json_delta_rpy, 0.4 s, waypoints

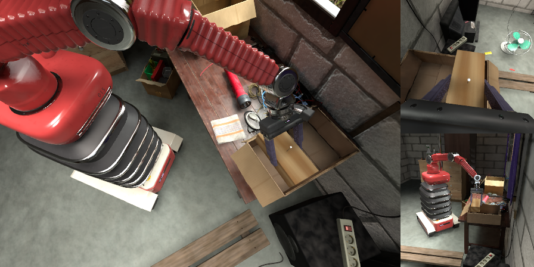R 847 128 158, 42 -36 -83, -66 -75 -1, 90. Camera 696 -145 791, -22 36 -91, 93 36 -9

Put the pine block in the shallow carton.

{"arm": {"position": {"x": 1.2, "y": -0.7, "z": -64.6}, "rotation": {"roll": -0.1, "pitch": -0.3, "yaw": 0.1}, "grip": 0.59}}
